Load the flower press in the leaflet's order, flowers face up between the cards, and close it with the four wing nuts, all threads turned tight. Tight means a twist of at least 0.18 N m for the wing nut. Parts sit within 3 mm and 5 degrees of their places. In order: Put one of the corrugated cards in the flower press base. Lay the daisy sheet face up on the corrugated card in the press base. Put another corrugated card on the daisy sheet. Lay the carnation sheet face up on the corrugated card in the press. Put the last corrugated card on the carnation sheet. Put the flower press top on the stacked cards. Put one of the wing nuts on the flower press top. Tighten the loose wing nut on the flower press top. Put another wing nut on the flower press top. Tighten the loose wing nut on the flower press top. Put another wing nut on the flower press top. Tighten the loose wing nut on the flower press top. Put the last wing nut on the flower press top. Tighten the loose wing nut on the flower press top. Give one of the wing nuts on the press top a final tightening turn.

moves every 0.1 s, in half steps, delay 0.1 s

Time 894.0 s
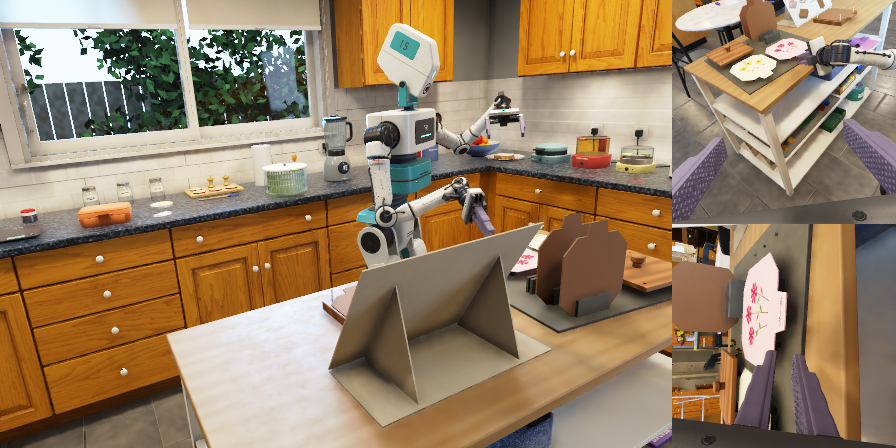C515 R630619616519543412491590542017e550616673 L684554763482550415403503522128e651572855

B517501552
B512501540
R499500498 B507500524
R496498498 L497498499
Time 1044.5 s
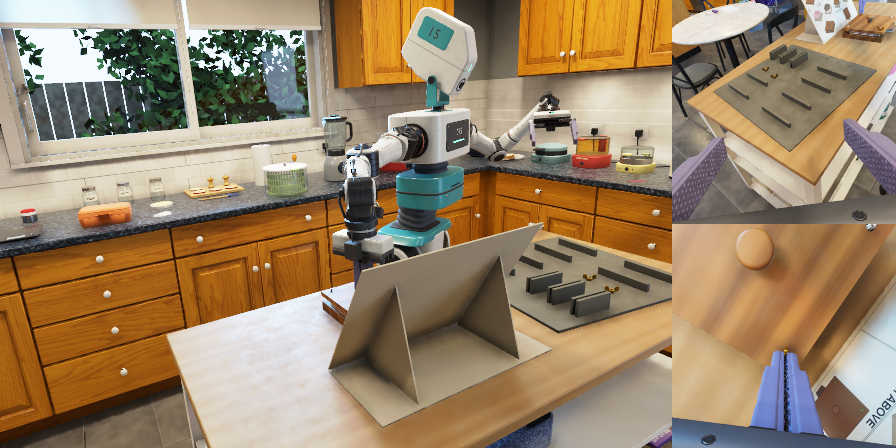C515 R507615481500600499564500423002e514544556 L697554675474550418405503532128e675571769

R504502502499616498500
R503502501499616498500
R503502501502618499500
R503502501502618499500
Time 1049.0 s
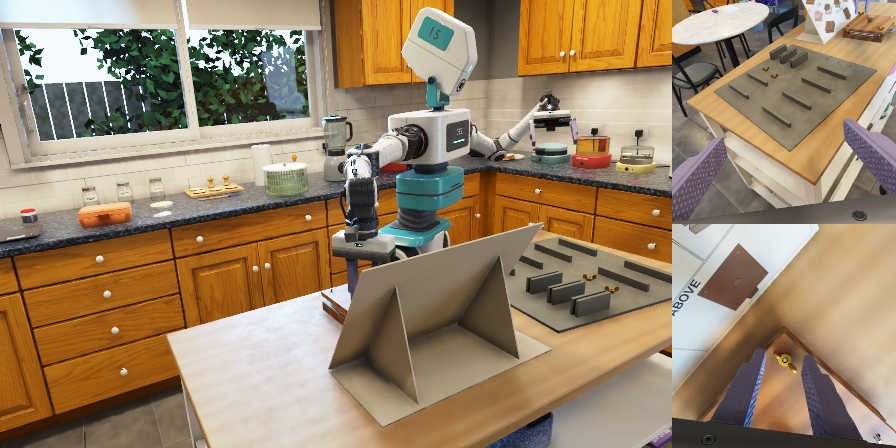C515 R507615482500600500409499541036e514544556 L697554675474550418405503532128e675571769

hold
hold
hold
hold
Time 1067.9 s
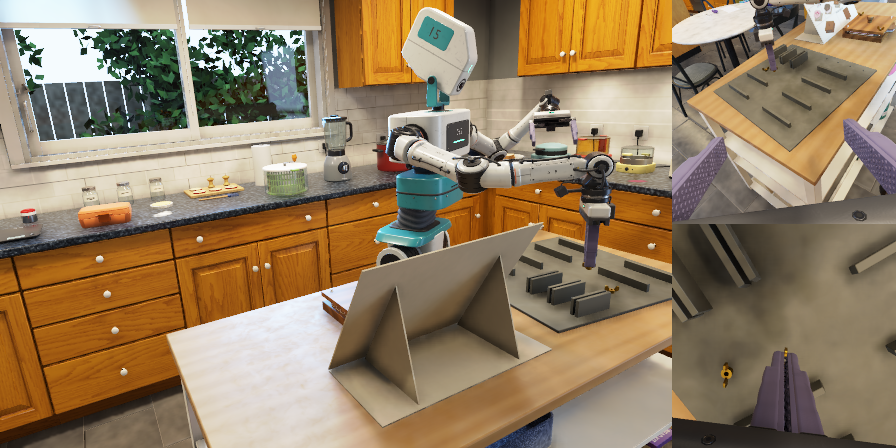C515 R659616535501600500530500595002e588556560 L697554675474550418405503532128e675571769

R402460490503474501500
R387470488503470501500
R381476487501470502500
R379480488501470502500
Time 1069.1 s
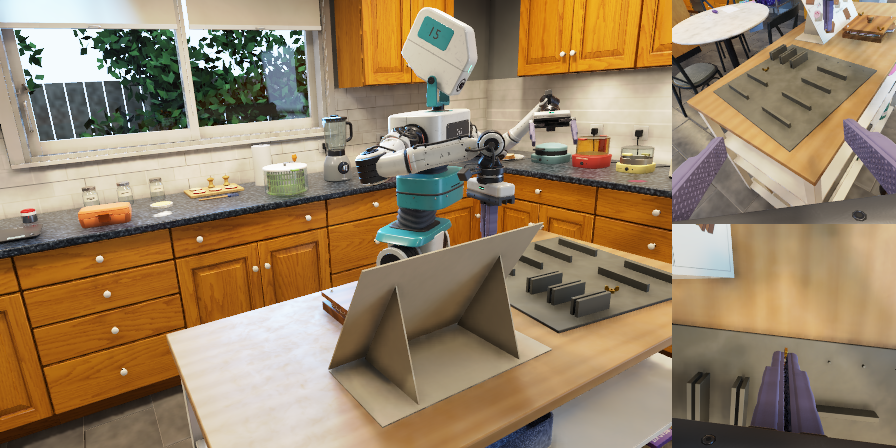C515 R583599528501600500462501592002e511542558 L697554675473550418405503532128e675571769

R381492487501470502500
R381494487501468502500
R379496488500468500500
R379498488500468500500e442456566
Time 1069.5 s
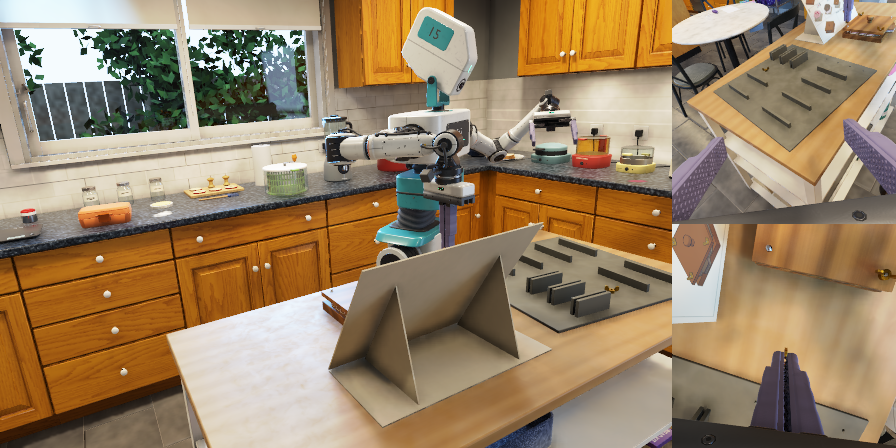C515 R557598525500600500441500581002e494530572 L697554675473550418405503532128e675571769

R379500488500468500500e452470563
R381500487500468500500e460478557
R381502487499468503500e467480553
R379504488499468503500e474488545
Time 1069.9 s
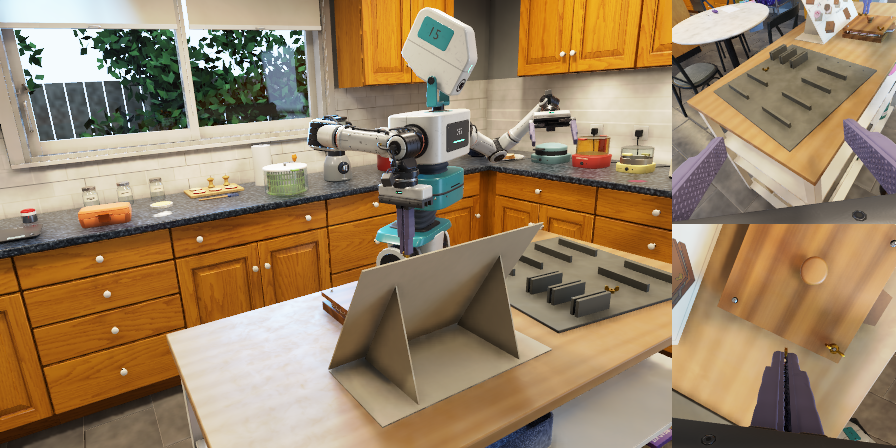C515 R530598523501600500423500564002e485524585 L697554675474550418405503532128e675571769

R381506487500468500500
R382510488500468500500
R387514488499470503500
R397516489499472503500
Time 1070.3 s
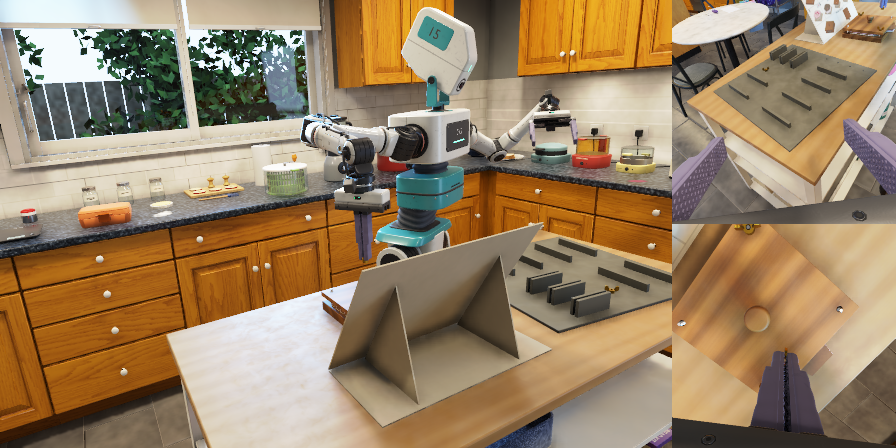C515 R504600520501600501410501544002e481524592 L697554675474550418405503532128e675571769

R422512492498478501500
R452508494498486501500
R477502498
hold
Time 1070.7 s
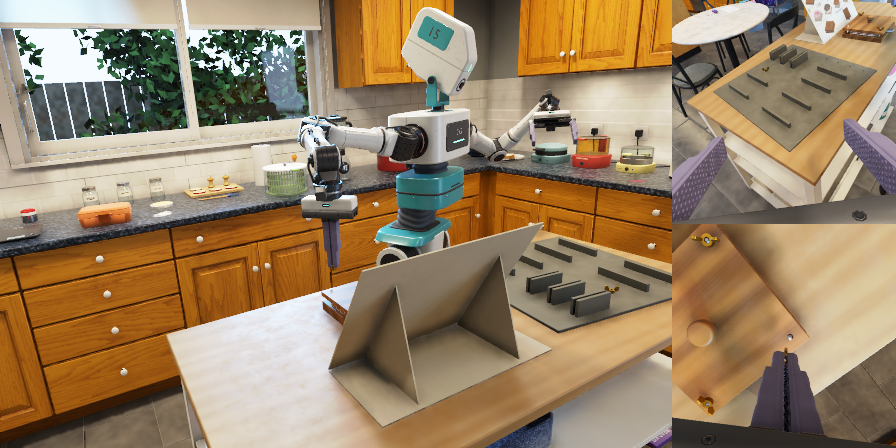C515 R489602519501600500405500532002e481525593 L697554675474550418405503532128e675571769

hold
hold
R501510497
R500524493500498500500
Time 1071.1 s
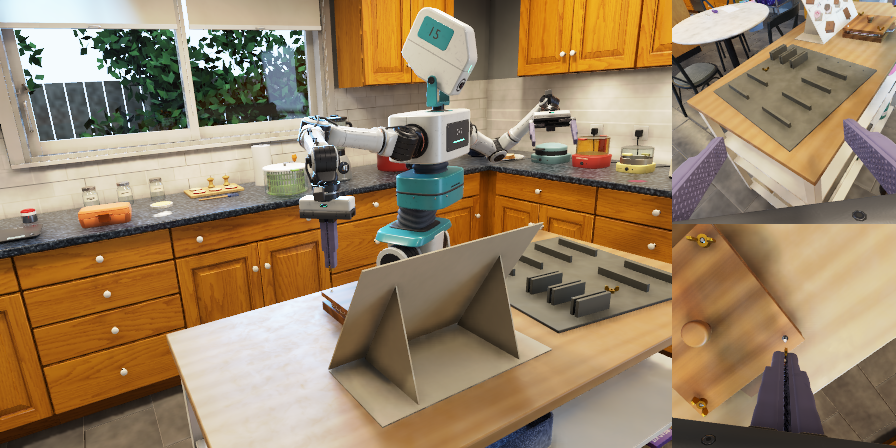C515 R489603519500600500405500531002e481525593 L697554675474550418405503532128e675571769

R498536489500496500500
R495544489499496503500
R497540492
R501528497
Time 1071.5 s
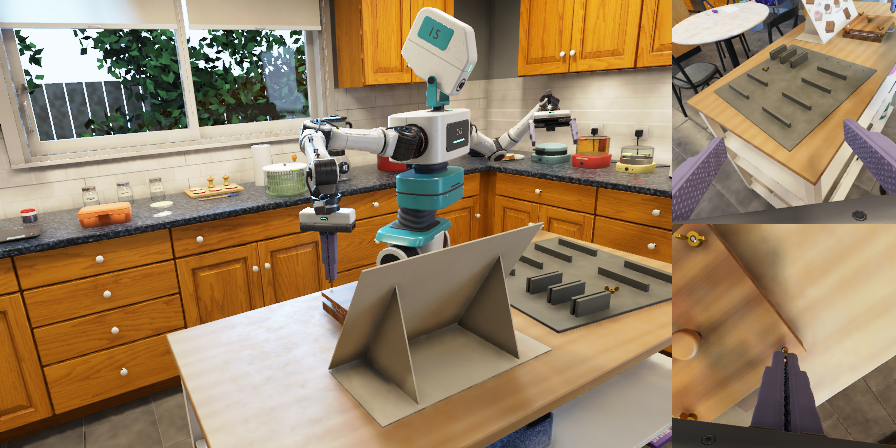C515 R489610517499600501404499529002e481527590 L697554675474550418405503532128e675571769

R500518500
R500512500
R500508500
R500506500500508500500
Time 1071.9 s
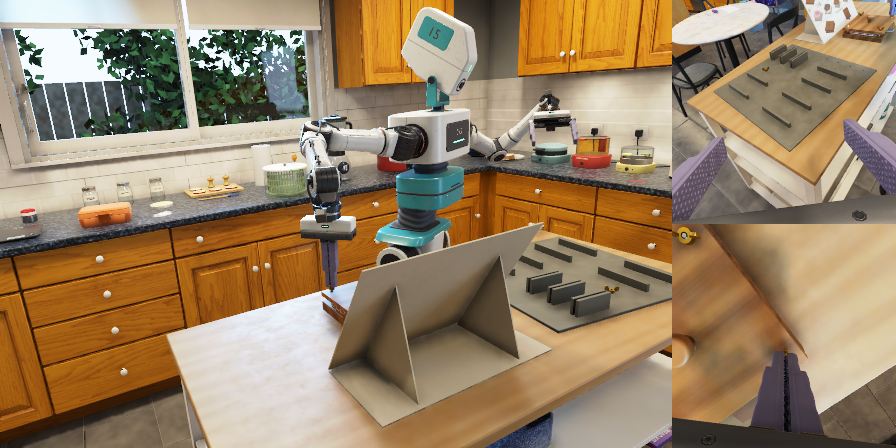C515 R488614517499600500404499529002e482528589 L697554675474550418405503532128e675571769

R500502500499550498500
R502500499499592498500
R502500499500612500500
R502500499500616500500
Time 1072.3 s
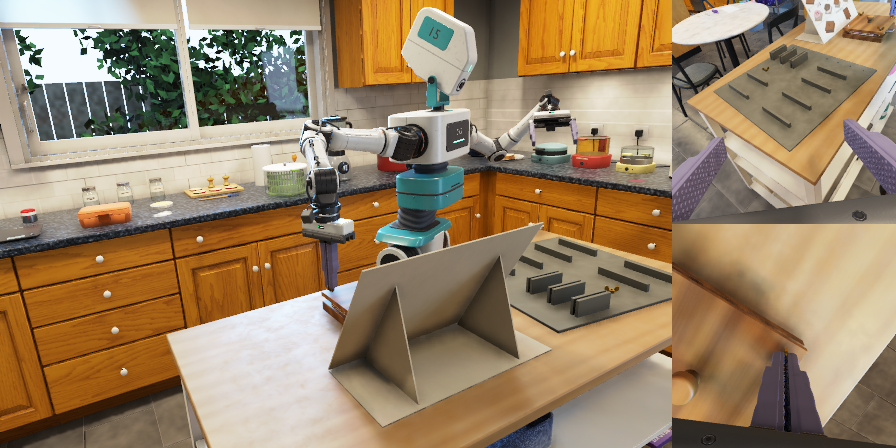C515 R488615517500600500436500577002e482527589 L697554675474550418405503532128e675571769

R502500499500618500500
R502500499500618500500
R502500499500616500500
R502500499500616500500
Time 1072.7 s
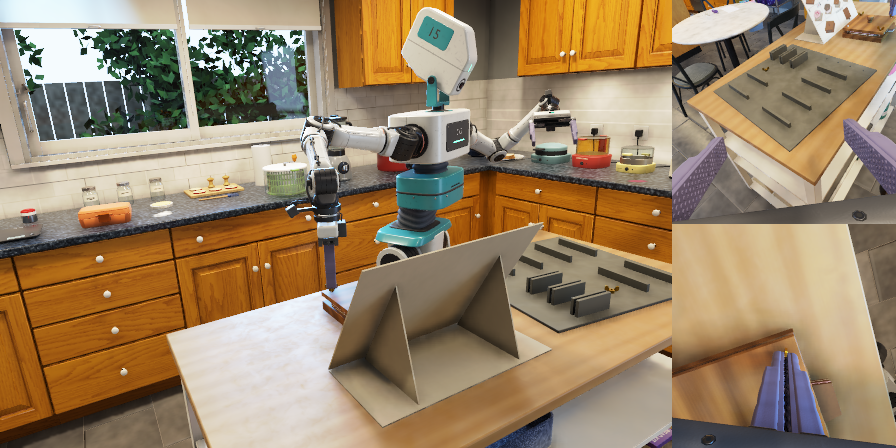C515 R488615517500600500520500598002e483524588 L697554675474550418405503532128e675571769

R502500499500616500500
R502500499499618498500
R502500499499618498500
R502500499500616500500
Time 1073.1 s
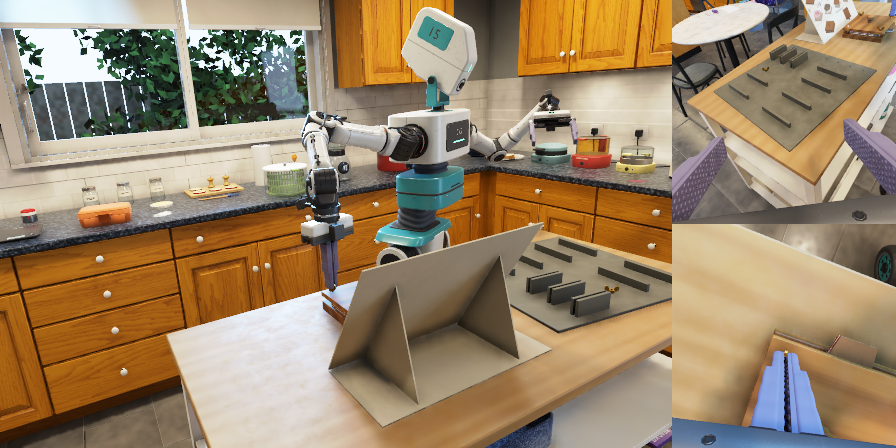C515 R488615517500600500583500555002e484522587 L697554675474550418405503532128e675571769

R502500499499616498500
R502500499499616498500
R502500499500618500500
R502500499500618500500
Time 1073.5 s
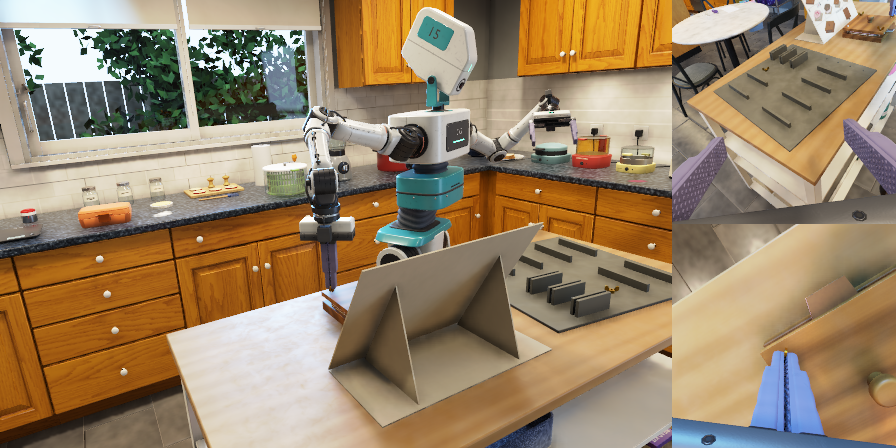C515 R488615517500600500592500460002e487518586 L697554675474550418405503532128e675571769

R502498499499616498500
R502498499499616498500
R502498499500616500500
R502498499500618500500
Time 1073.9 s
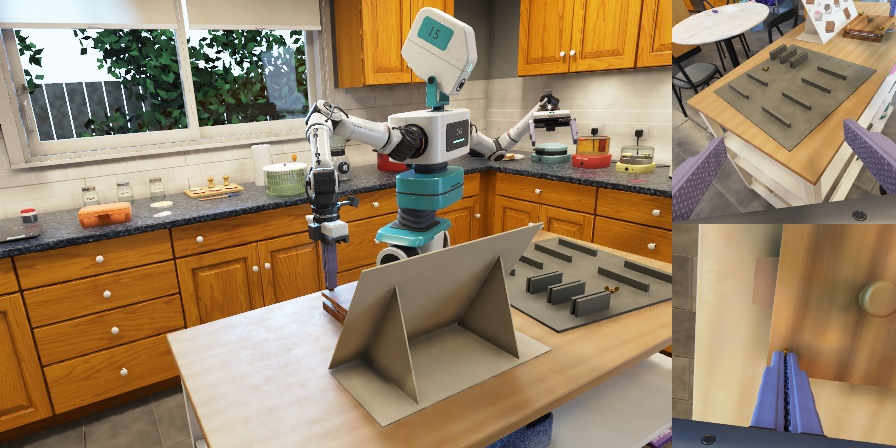C515 R488615517500600500527500404002e489514584 L697554675474550418405503532128e675571769

R502498499498618501500
R502498499498616501500
R502498499500616500500
R502498499500610500500
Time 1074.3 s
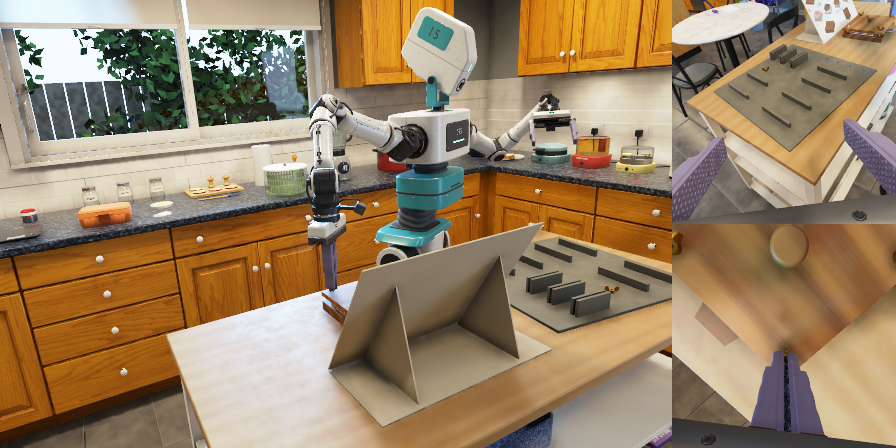C515 R488615517500600500451500413002e492511583 L697554675474550418405503532128e675571769

R502498499498568501500
hold
R502498499500504500500
hold
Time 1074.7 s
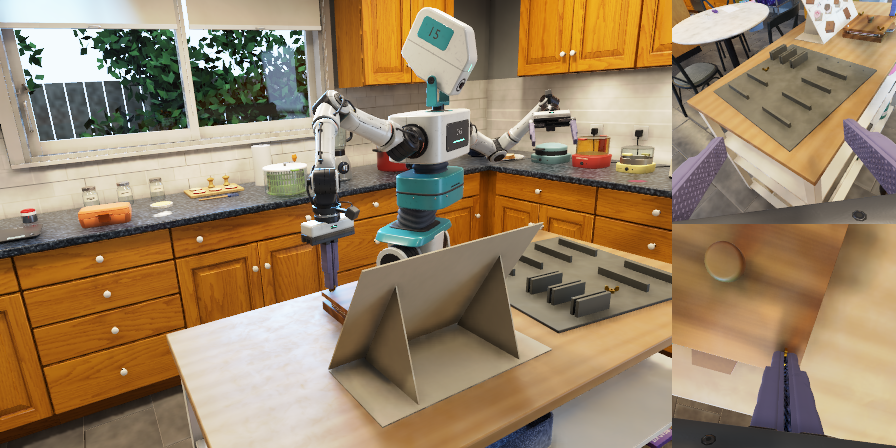C515 R488615517499600500420499440002e494509581 L697554675474550418405503532128e675571769

hold
R502498499500498500538
hold
hold
hold
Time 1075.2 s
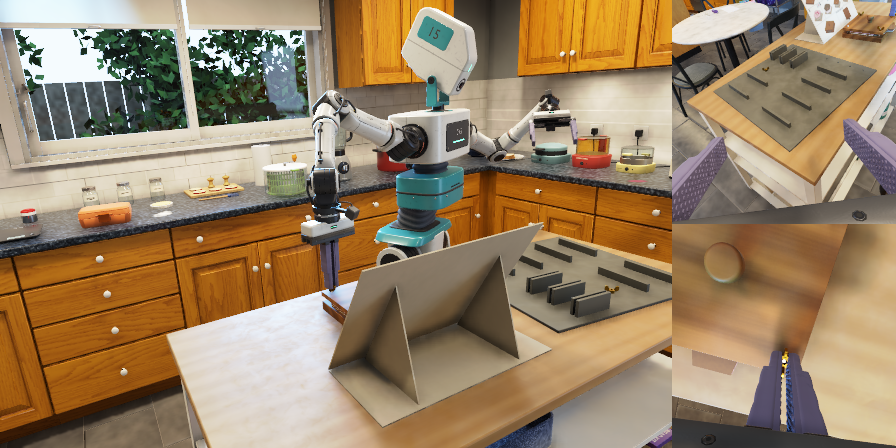C515 R489615517500600500420500440028e494509581 L697554675474550418405503532128e675571769

hold
hold
R498500501500492500500
R500500500500450500500
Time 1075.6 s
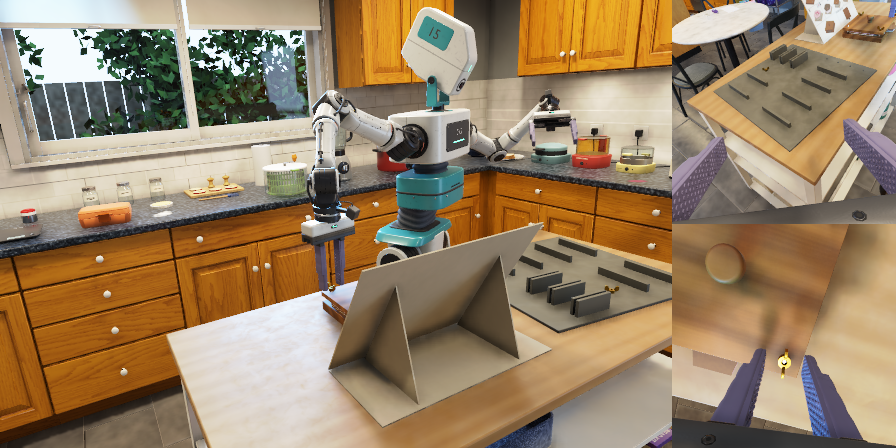C515 R489615517499600500422499438040e494509581 L697554675474550418405503532128e675571769

R500500500500406500500
R500500500500388500500
R500500500500384500500
R500500500500382500500
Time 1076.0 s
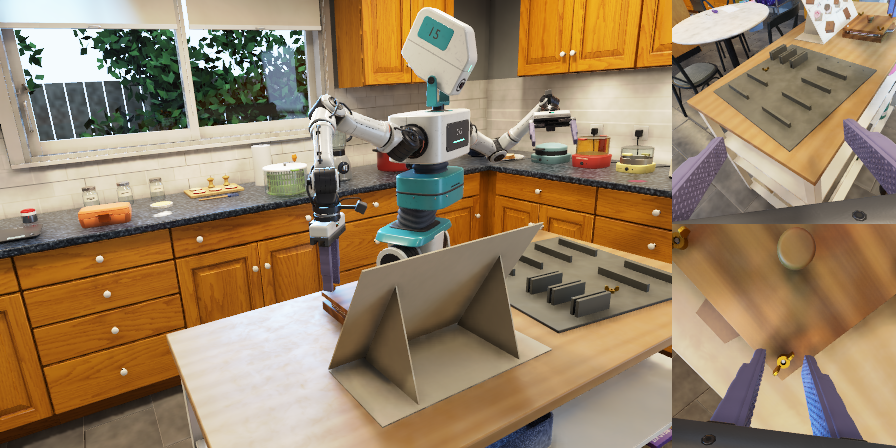C515 R489615517500600499489499401040e490513584 L697554675474550418405503532128e675571769

R500500500500384500500
R498500501501384502500
R500500500501384502500
R500500500500384500500
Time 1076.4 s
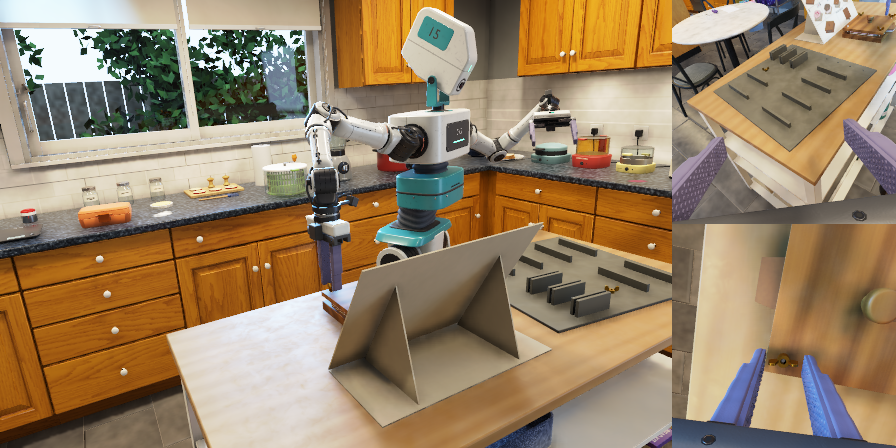C515 R489615517500600499562500421040e487516585 L697554675474550418405503532128e675571769

R500500500500384500500
R500500500500384500500
R500500500501382502500
R500500500501382502500
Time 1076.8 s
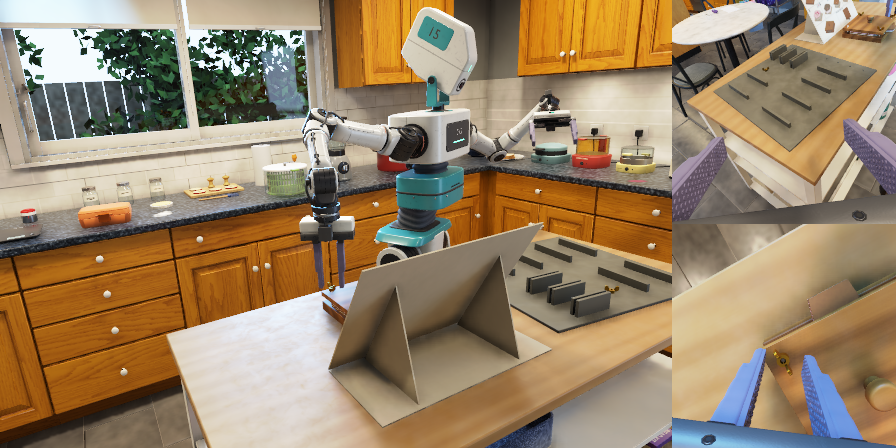C515 R489614517500600500600500510040e485521587 L697554675474550418405503532128e675571769

R500500500500384500500
R500500500500384500500
R501500502500384500500
R500500500500382500500
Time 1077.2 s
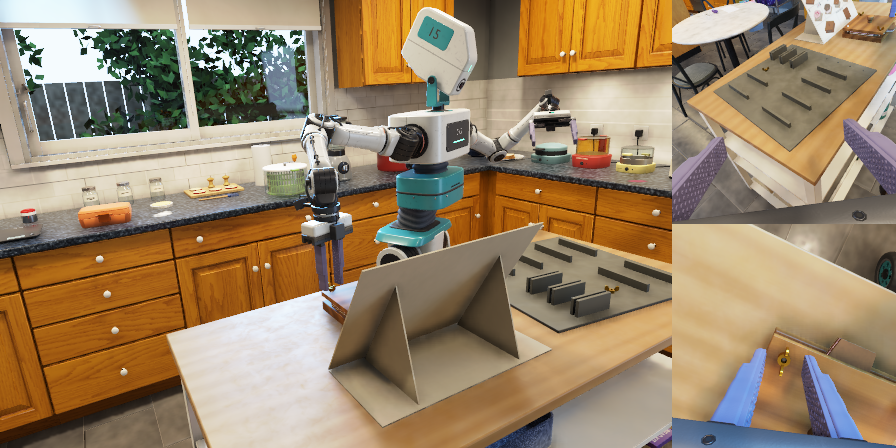C515 R489614517501600500555500583040e483524588 L697554675474550418405503532128e675571769

R500500500500382500500
R500500500500384500500
R500500500500384500500
R500500500498384501500
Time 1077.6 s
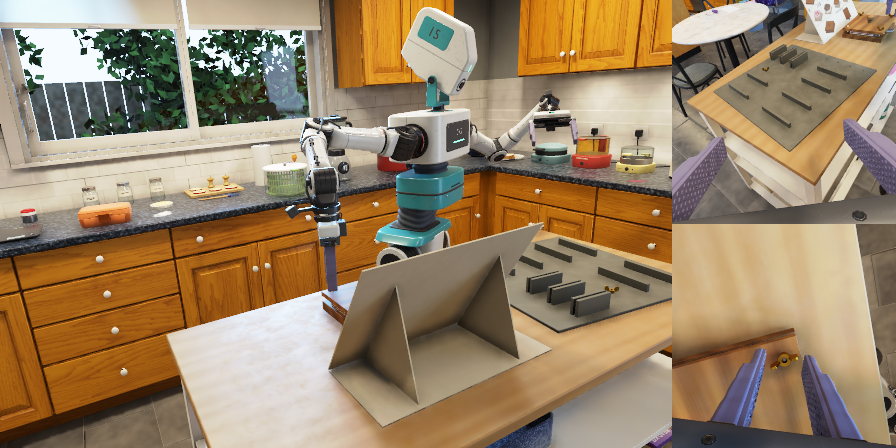C515 R489614517500600501470499595040e482527588 L697554675474550418405503532128e675571769

R500500500498384501500
R500500500500384500500
R500500500500392500460
R500500500500432500500
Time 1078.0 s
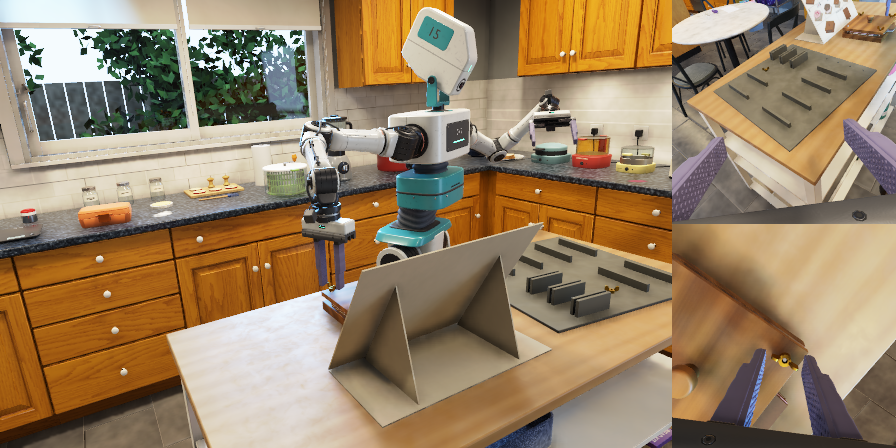C515 R489614517500600500412500548040e482528589 L697554675474550418405503532128e675571769

R498500501500476500500
hold
hold
hold
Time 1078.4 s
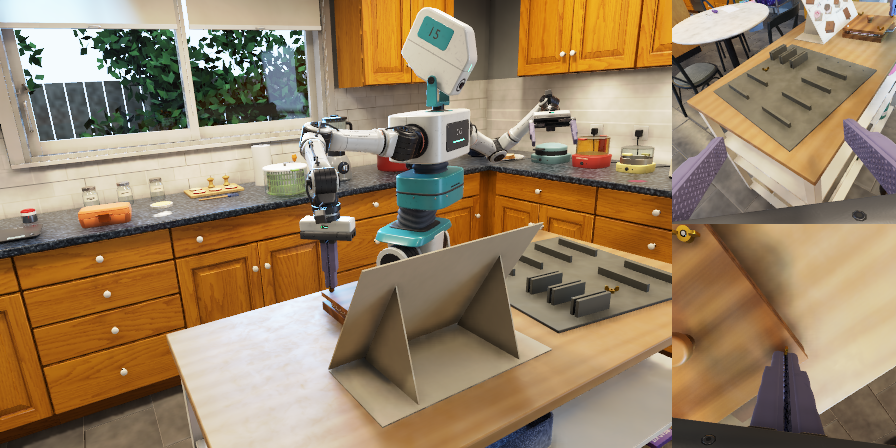C515 R488614517500600500404500529002e482529589 L697554675474550418405503532128e675571769

hold
hold
R501500497500508500500
R501500497500548500500
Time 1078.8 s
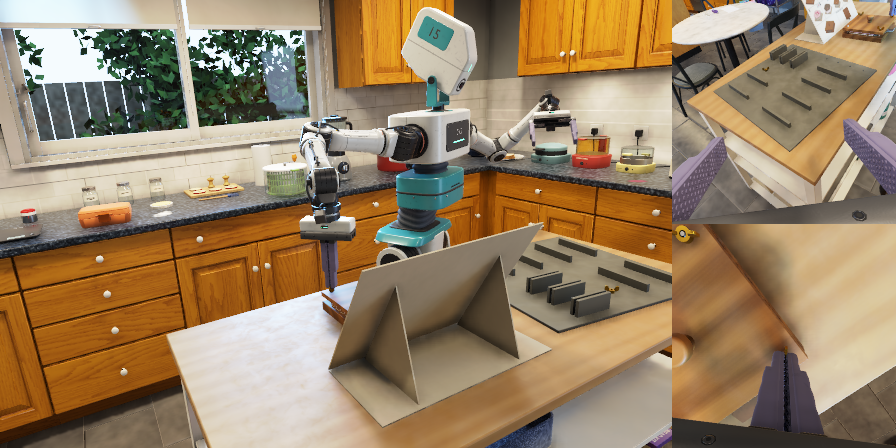C515 R488614517500600500405500531002e482529589 L697554675474550418405503532128e675571769

R502500499500594500500
R502500499500614500500
R500500500500618500500
R500500500500616500500
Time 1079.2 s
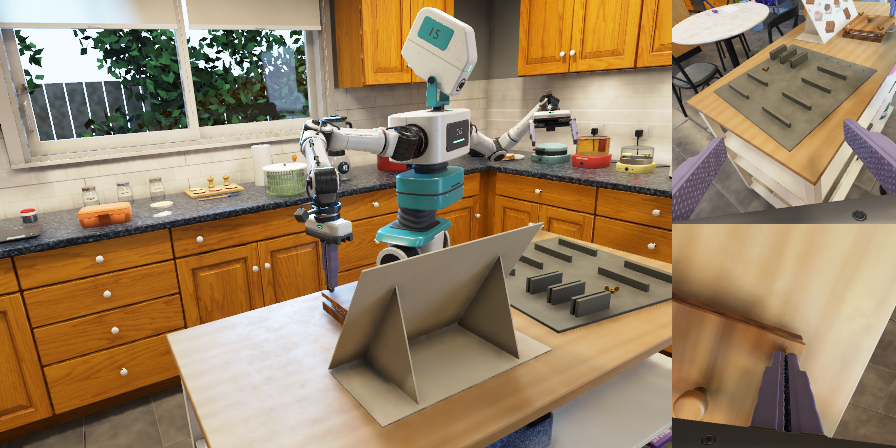C515 R489614517500600500455500589002e482527589 L697554675474550418405503532128e675571769

R500500500500616500500
R500500500500618500500
R500500500500618500500
R500500500502616499500
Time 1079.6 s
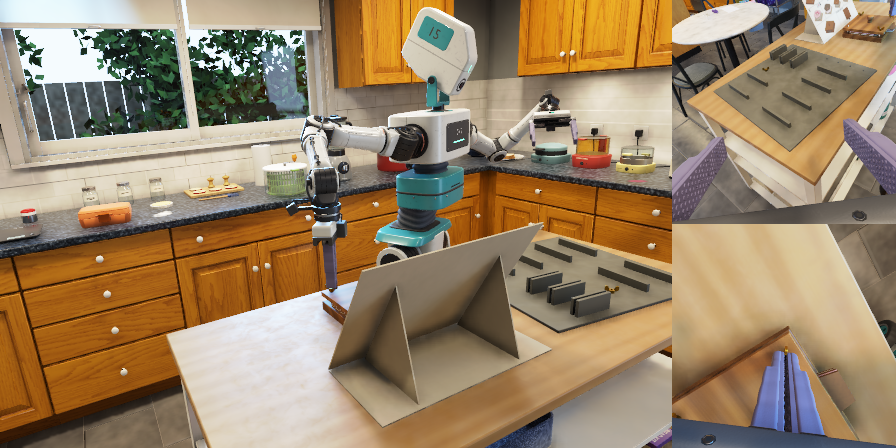C515 R489614516500600500541500591002e483524588 L697554675474550418405503532128e675571769

R499500503502616499500
R499500503500618500500
R501500502500618500500
R501500502502616499500
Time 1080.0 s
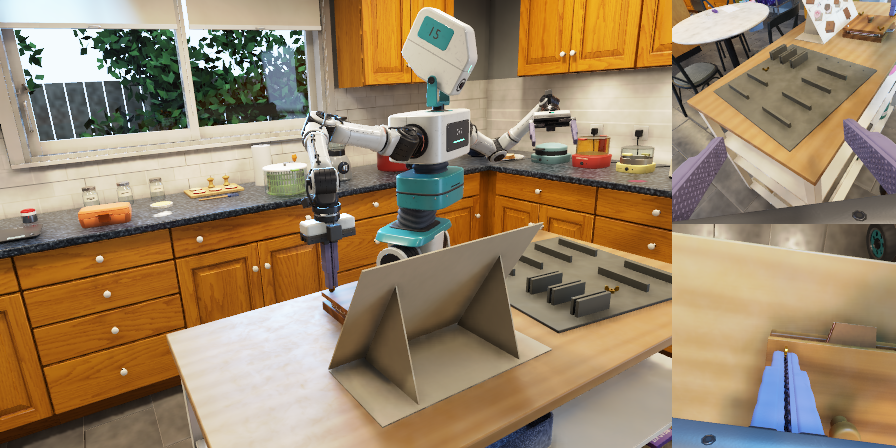C515 R488615516500600500597500525002e485521587 L697554675474550418405503532128e675571769

R502500503501616497500
R502500503500616500500
R501500502500616500500
R503500501500618500500
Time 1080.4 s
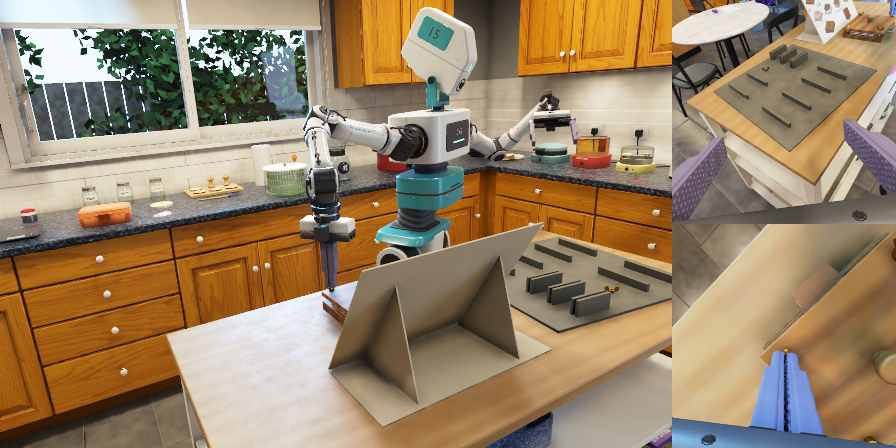C515 R488615516500600500587500450002e486518586 L697554675474550418405503532128e675571769

R503500501499618498500
R503500501499616498500
R504500500500616500500
R504500500500618500500
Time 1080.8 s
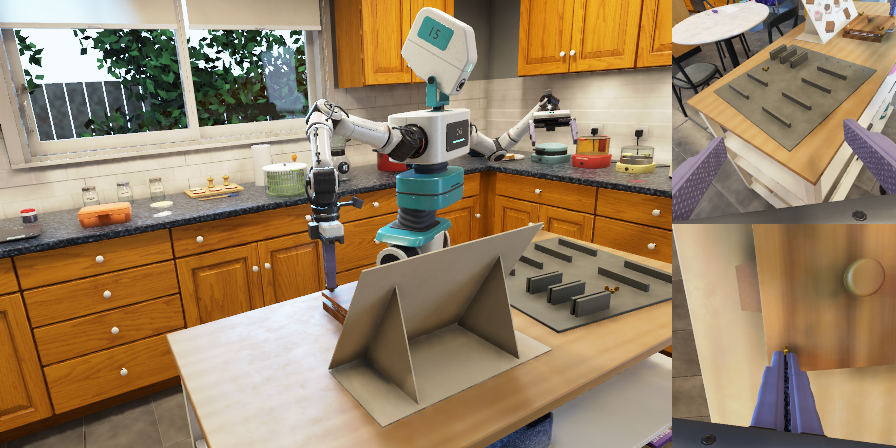C515 R488615517499600500505500400002e490513584 L697554675474550418405503532128e675571769

R504500500499618498500
R503500498499616498500
R503500498500608500500
R503500498500568500500
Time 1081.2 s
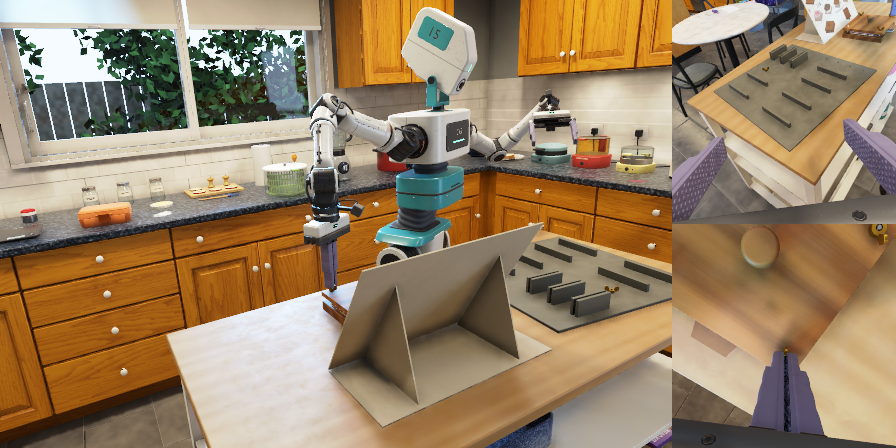C515 R488615517500600500427500432002e493510582 L697554676474550418405503532128e675571769

hold
hold
hold
R502500496498500501538
hold
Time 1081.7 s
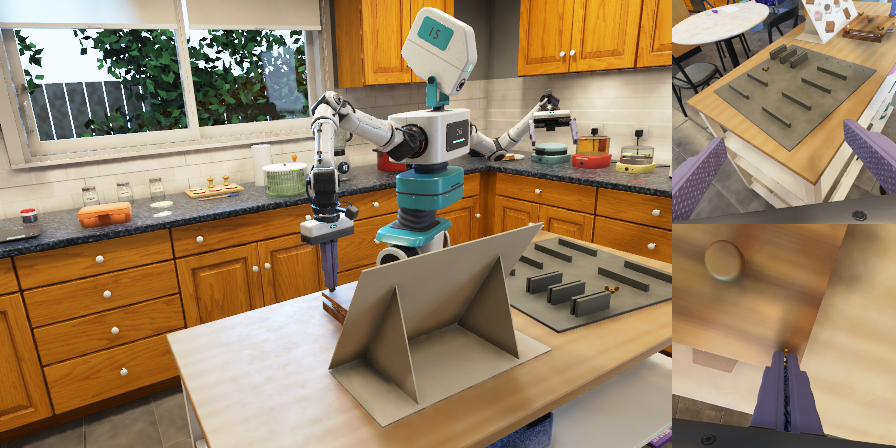C515 R488615517499600500420500440002e494509581 L697554676474550418405503532128e675571769

R502500496499498498500
hold
hold
hold
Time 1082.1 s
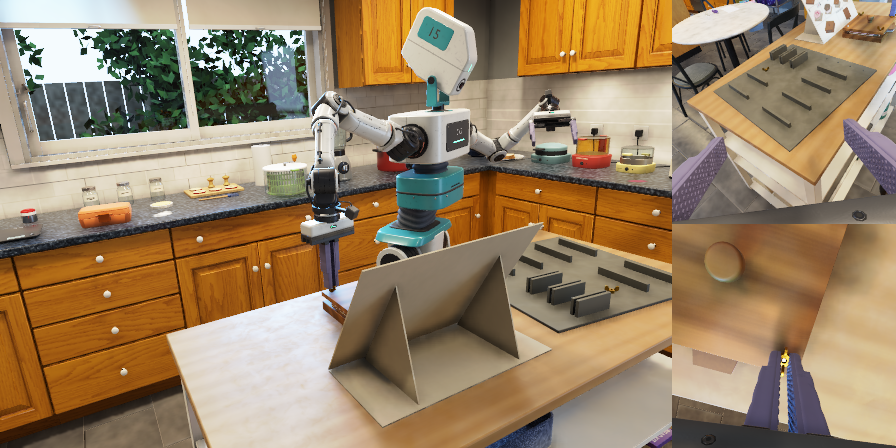C515 R489615517500600500420500440019e494509581 L697554675474550418405503532128e675571769

hold
hold
R500500500500474500500
R500500500500426500500
